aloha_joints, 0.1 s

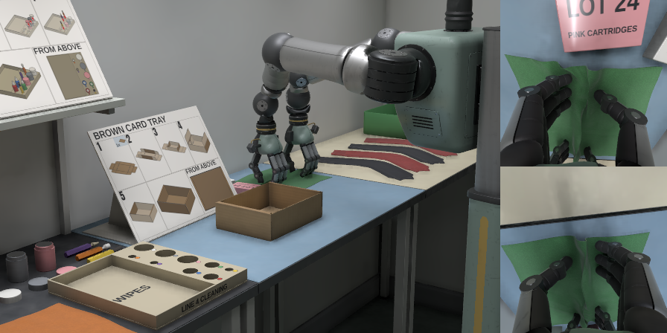R joints 96 1 -127 50 -65 28 -46, 659 -83 18, -2 -1 -100, -99 -17 2, 34, tips 0 -27 144, 23 26 146, 0 26 147, -23 26 147. L joints 98 4 -126 60 -63 25 -21, 636 79 18, -3 0 -100, 99 17 -3, 34, tips 0 25 144, 23 -26 147, 0 -26 147, -23 -27 147. Torso joints 686. Base. Camera -1010 1658 646, 71 -65 -25, -68 -74 -1
[1.714, 0.068, -2.202, 1.054, -1.096, 0.442, -0.361, 0.27, 0.000, 0.025, 0.144, 0.023, -0.026, 0.147, 0.000, -0.026, 0.147, -0.023, -0.027, 0.147, 1.672, 0.010, -2.208, 0.873, -1.139, 0.488, -0.807, 0.27, 0.000, -0.027, 0.144, 0.023, 0.026, 0.146, 0.000, 0.026, 0.147, -0.023, 0.026, 0.147, 0.686, 0.000, 0.000, 0.000]

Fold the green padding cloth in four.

[1.707, 0.064, -2.207, 1.044, -1.095, 0.450, -0.366, 0.16, 0.000, 0.016, 0.142, 0.023, -0.020, 0.146, 0.000, -0.021, 0.146, -0.023, -0.021, 0.146, 1.666, 0.005, -2.213, 0.864, -1.141, 0.497, -0.811, 0.13, 0.000, -0.015, 0.142, 0.023, 0.019, 0.145, 0.000, 0.020, 0.145, -0.023, 0.019, 0.145, 0.685, 0.000, 0.000, 0.000]
